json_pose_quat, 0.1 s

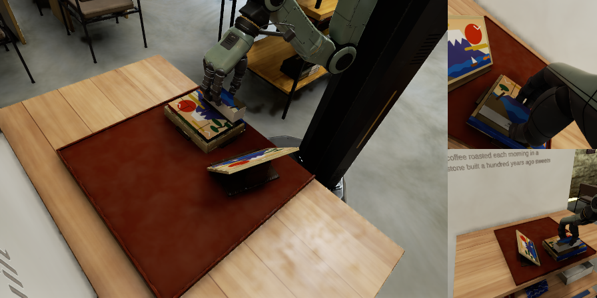R 449 95 111, 1 1 -100, 90 43 1, 38, tips 19 26 149, 30 83 150, 8 83 150, -14 52 68. Base. Camera 667 674 591, -26 -61 -75, -96 28 10
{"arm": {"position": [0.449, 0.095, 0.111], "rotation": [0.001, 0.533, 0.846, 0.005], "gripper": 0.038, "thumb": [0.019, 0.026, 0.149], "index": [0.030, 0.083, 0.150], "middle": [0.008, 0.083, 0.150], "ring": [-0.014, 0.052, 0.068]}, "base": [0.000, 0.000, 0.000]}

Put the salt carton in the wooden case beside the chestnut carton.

{"arm": {"position": [0.445, 0.093, 0.109], "rotation": [-0.003, 0.531, 0.847, 0.001], "gripper": 0.023, "thumb": [0.020, 0.038, 0.147], "index": [0.030, 0.076, 0.149], "middle": [0.008, 0.079, 0.149]}}
